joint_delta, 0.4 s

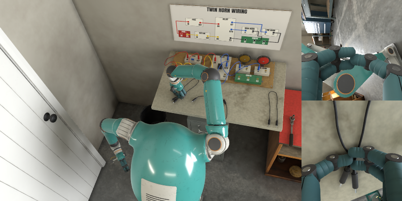R joints 152 22 -119 84 -45 66 1, 462 61 860, -5 -12 -99, -36 -92 13, 0, tips 0 -7 129, 12 3 131, -12 5 130. L joints 45 56 -110 53 -23 70 0, 23 370 455, -68 -63 -38, 24 29 -92, 0, tips 0 6 129, 12 -3 130, -12 -3 130. Torso joints 362. Base. Camera -509 -291 2340, 50 29 -82, 29 -94 -16

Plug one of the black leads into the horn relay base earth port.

R486486505449503526478500t500505497i500494497m500497498 Li500500500m500500500 B500500500
